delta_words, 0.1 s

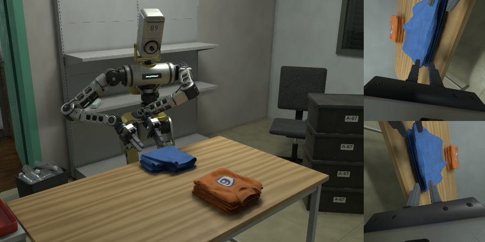R -212 707 1772, 69 53 -50, 34 -84 -42, 23. L -113 706 1851, 48 54 -69, -34 84 42, 23. Base. Camera 778, 0 30 95, 100 0 0

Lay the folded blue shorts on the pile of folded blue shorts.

R left 4 up 8 away 3 tipaway 2 tipleft 2 L left 3 up 8 away 4 tipaway 2 tipleft 2 B500500500
